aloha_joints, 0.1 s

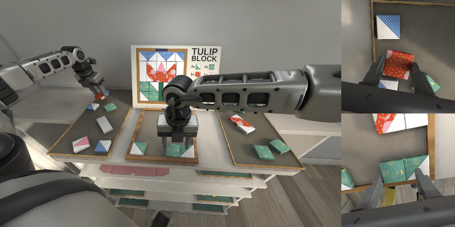R joints 100 -12 -104 86 -78 75 67, 329 139 54, 0 0 -100, 47 -88 0, 61. L joints 70 81 -70 62 88 -77 -5, 418 639 54, 19 5 -98, 24 -97 0, 48. Torso joints 330. Base. Head 29 42. Camera 113 41 410, 65 36 -67, 48 -87 0
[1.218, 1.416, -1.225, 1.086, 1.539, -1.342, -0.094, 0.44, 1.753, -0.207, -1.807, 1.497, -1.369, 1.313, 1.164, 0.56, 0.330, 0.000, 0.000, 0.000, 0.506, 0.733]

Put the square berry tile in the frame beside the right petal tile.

[1.203, 1.483, -1.210, 1.312, 1.555, -1.356, -0.090, 0.33, 1.769, -0.091, -1.788, 1.573, -1.370, 1.336, 0.951, 0.56, 0.330, 0.000, 0.000, 0.000, 0.505, 0.733]
